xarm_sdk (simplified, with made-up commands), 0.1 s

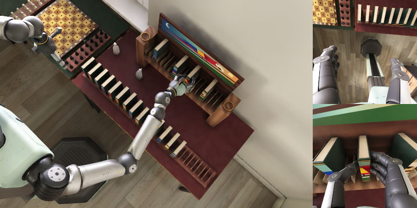R 876 -306 298, 92 -4 -38, -3 -100 3, 21, tips 0 -20 144, 23 19 146, 0 18 147, -23 18 146. L 434 190 508, 0 0 -100, 0 -100 0, 126, tips 0 76 145, 23 -74 147, 0 -74 147, -23 -74 147. Base. Camera 302 -487 1552, 26 16 -95, 67 -74 6
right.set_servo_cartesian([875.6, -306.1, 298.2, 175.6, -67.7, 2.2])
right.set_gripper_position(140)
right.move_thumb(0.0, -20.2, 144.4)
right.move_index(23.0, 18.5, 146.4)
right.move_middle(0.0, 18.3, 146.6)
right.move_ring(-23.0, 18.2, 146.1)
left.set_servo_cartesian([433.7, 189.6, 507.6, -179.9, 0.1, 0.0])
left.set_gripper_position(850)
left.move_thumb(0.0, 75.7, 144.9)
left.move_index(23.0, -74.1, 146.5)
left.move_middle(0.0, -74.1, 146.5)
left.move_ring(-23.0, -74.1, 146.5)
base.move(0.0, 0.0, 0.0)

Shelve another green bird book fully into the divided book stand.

right.set_servo_cartesian([876.9, -305.9, 296.7, 175.6, -67.7, 2.2])
right.set_gripper_position(146)
right.move_thumb(0.0, -20.4, 144.3)
right.move_index(23.0, 19.0, 146.2)
right.move_middle(0.0, 18.8, 146.4)
right.move_ring(-23.0, 18.7, 146.0)
left.set_servo_cartesian([434.2, 189.6, 507.4, -179.9, 0.1, 0.0])
base.move(0.1, 0.0, 0.0)
